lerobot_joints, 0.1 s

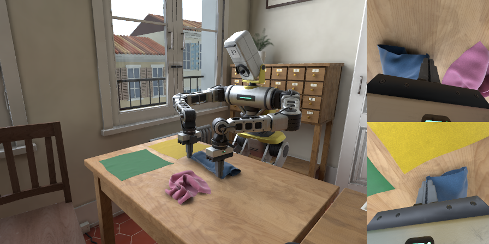R joints 84 22 -92 81 85 -86 -19, 493 -76 764, -1 0 -100, -98 19 1, 2. L joints 82 26 -87 68 83 -87 -59, 551 156 764, 0 0 -100, 98 -19 0, 2. Torso joints 274. Base. Camera 1269 690 1210, -67 -70 -24, -72 69 -1
{"right_j1.pos": 83.9, "right_j2.pos": 21.7, "right_j3.pos": -91.5, "right_j4.pos": 81.1, "right_j5.pos": 85.2, "right_j6.pos": -85.8, "right_j7.pos": -19.3, "right_grip.pos": 2, "left_j1.pos": 82.0, "left_j2.pos": 25.8, "left_j3.pos": -86.9, "left_j4.pos": 67.8, "left_j5.pos": 83.5, "left_j6.pos": -87.0, "left_j7.pos": -58.8, "left_grip.pos": 2, "t1.pos": 273.9, "forward.pos": 0.0, "left.pos": 0.0, "turn_left.pos": 0.0}

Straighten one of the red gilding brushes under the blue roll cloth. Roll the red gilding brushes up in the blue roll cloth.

{"right_j1.pos": 83.7, "right_j2.pos": 21.6, "right_j3.pos": -91.6, "right_j4.pos": 81.0, "right_j5.pos": 85.1, "right_j6.pos": -85.6, "right_j7.pos": -19.3, "right_grip.pos": 0, "left_j1.pos": 81.8, "left_j2.pos": 25.3, "left_j3.pos": -86.9, "left_j4.pos": 66.9, "left_j5.pos": 83.4, "left_j6.pos": -86.8, "left_j7.pos": -59.3, "left_grip.pos": 0, "t1.pos": 273.9, "forward.pos": 0.2, "left.pos": 0.0, "turn_left.pos": 0.0}
